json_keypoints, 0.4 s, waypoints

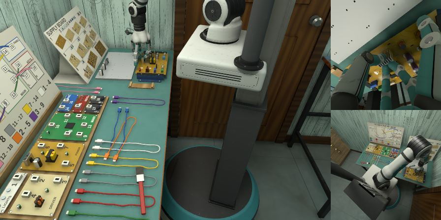R 479 -226 847, -7 0 -100, -96 -29 7, 8, tips 0 -12 146, 89 -29 145, 7 10 145, -7 10 146, -89 -29 145. Base. Camera -31 914 1461, 24 -74 -62, -95 -32 1
{"arm": {"points": [487.4, -225.3, 966.6, 492.5, -221.5, 845.9, 465.6, -229.6, 847.8], "thumb": [0.0, -11.8, 146.1], "index": [89.0, -28.8, 144.7], "middle": [6.8, 10.1, 145.4], "ring": [-6.8, 10.3, 145.6], "little": [-89.1, -29.2, 145.2]}, "base": [0.0, 0.0, 0.000]}

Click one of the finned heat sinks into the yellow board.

{"arm": {"points": [485.6, -224.5, 965.0, 486.8, -222.1, 844.6, 467.7, -227.8, 845.9], "thumb": [0.0, 9.6, 131.8], "index": [89.1, -28.7, 144.6], "middle": [-1.3, -7.3, 133.4], "ring": [1.6, -7.5, 133.5], "little": [-88.7, -29.2, 145.3]}, "base": [-0.4, 0.2, 0.000]}
